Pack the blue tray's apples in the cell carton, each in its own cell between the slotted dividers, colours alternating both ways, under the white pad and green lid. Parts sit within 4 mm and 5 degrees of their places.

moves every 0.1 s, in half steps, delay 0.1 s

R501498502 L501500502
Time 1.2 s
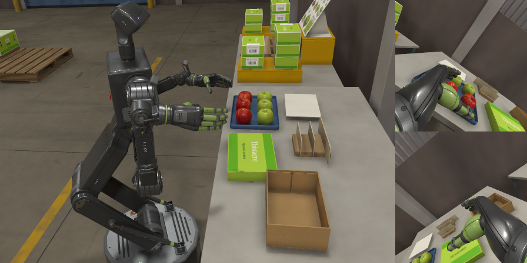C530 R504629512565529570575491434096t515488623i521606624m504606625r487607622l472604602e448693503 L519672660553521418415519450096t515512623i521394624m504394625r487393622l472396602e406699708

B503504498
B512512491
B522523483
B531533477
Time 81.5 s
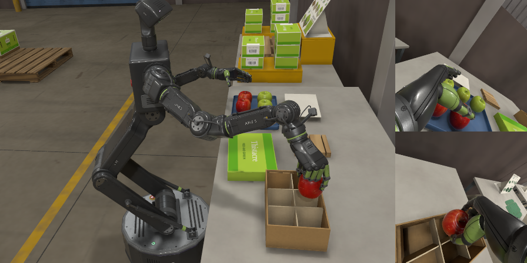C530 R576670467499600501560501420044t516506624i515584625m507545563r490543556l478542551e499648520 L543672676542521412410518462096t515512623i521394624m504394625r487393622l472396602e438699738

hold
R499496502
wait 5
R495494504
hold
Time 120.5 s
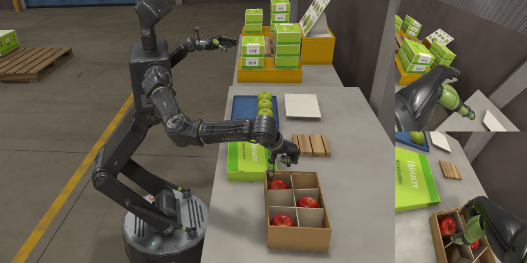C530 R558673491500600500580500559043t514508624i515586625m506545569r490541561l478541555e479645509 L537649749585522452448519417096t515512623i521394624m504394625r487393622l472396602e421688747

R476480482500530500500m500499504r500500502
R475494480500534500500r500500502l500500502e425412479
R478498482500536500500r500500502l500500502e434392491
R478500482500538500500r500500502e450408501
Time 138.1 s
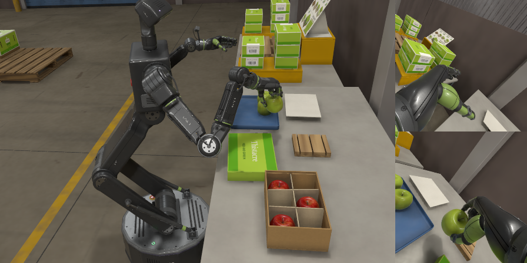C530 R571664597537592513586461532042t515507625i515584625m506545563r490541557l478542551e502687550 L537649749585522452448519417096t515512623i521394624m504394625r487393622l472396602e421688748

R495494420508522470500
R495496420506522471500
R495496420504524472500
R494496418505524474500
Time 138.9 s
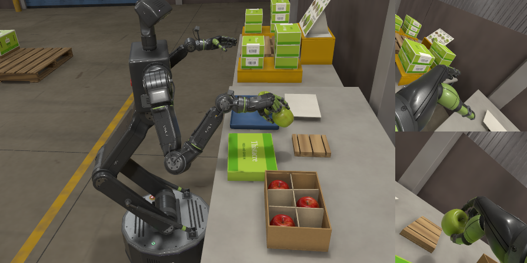C530 R570661559573568498568427499042t515507625i515584625m506545563r490542556l478542551e470701543 L537649749585522452448519417096t515512623i521394624m504394625r487393622l472396602e421688748

R489498397501532498500
R489498397502530506500
R489498401504528513500
R490498405506528519500e527480477
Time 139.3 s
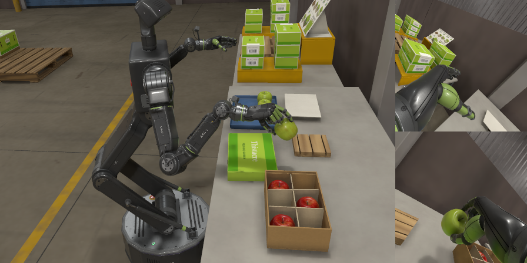C530 R568661536570569482567428483042t515507624i515584625m506545563r490543556l478542551e466701543 L537649749585522452448519417096t515512623i521394624m504394625r487393622l472396602e421688747

R490498411507528523500
R490498419510524526500
R489498424513522528500
R489498424514522525500
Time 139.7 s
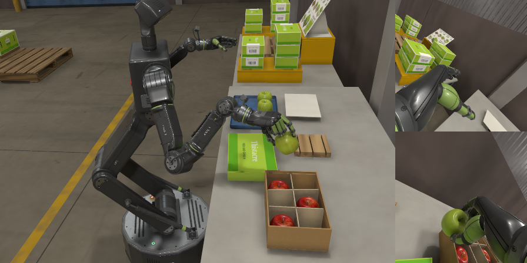C530 R565661516552582476574442464042t515507624i515584625m506545563r490543556l478542551e472695536 L537649749585522452448519417096t515512623i521394624m504394625r487393622l472396602e421688747

R490500426514522525500
R488500426514522525500
R486500427516522524500
R488502426518522524500
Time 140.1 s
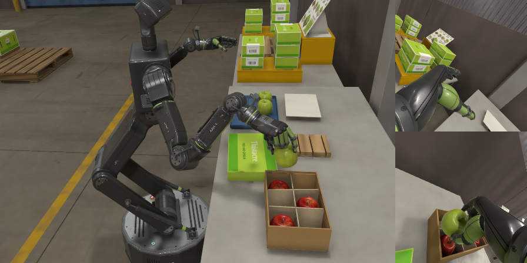C530 R562663499531593479575462446042t515507624i515584625m506545563r490543556l478542551e478686528 L537649749585522452448519417096t515512623i521394624m504394625r487393622l472396602e421688747

R488504426517520522500
R486504425519520521500
R484504426521522521500
R484504426518522519500
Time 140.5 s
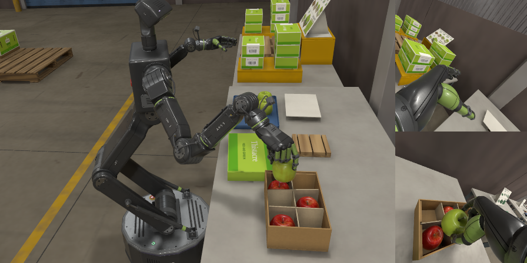C530 R558665482511599490570485430042t515507624i515584625m506545563r490543556l478542551e483674522 L537649749585522452448519417096t515512623i521394624m504394625r487393622l472396602e421688747

R486512440515518516500
R491522463509510510500
R495524483504504505500
R498518494501502502500
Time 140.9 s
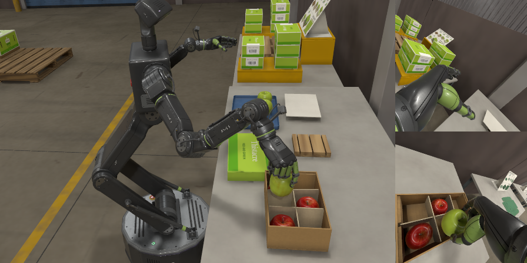C530 R555669470500600500562500422042t515507624i515584625m506545563r490543556l478542551e486665518 L537649748585522452448519417096t515512623i521394624m504394625r487393622l472396602e421688747

R499508502
R499502504
hold
hold
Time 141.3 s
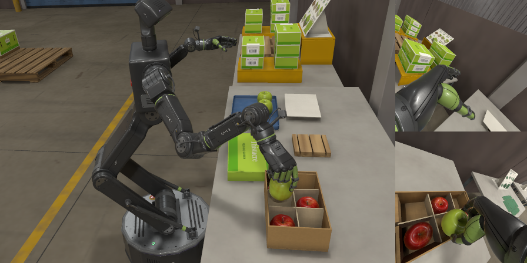C530 R555671470500600500561500421042t515507624i515584625m506545563r490543556l478542551e485666519 L537649749585522452448519417096t515512623i521394624m504394625r487393622l472396602e421688747

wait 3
R499496504
R500496506
hold
hold
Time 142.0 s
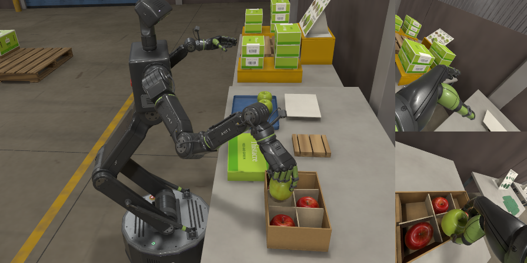C530 R555671471500600500562500421042t515507624i515584625m506545563r490543556l478542551e485667519 L537649749585522452448519417096t515512623i521394624m504394625r487393622l472396602e421688747

R501498502
R502512499
R503526497
R501534498
R500532500
